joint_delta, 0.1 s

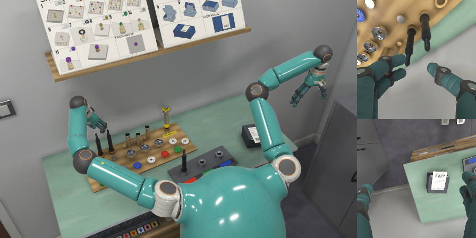R joints 134 23 78 88 61 115 -4, 341 -490 405, 0 0 -100, 0 100 0, 126, tips 0 -75 146, 12 74 147, -12 74 147. L joints 100 81 -75 63 -68 79 58, 612 438 225, 30 -23 -93, 59 81 -1, 30, tips 0 24 145, 12 -23 146, -12 -23 146. Torso joints 450. Base. Camera -671 374 1376, 72 -19 -67, -26 -96 -1

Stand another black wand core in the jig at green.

L485482498451497486484501t500500500i500500500m500500500 B500500500
